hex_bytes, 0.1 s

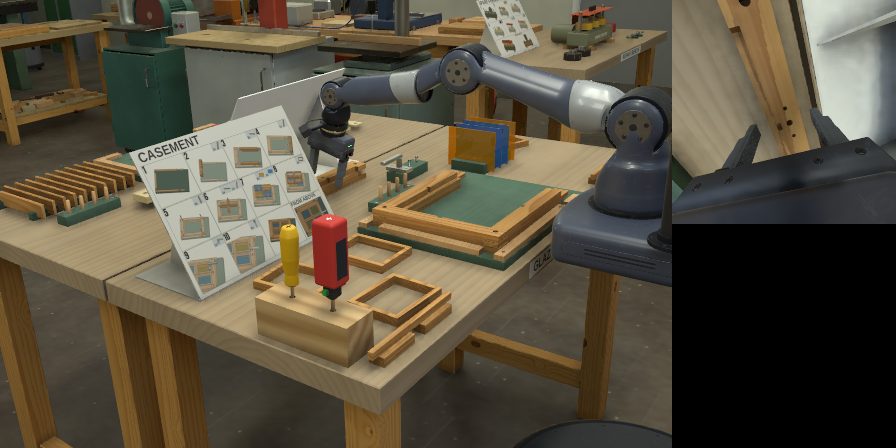R -52 597 1802, -19 97 15, -77 -24 59, 74. Base. Camera 642, -2 38 93, 100 4 0

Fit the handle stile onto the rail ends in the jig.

802802841800800800547800800800
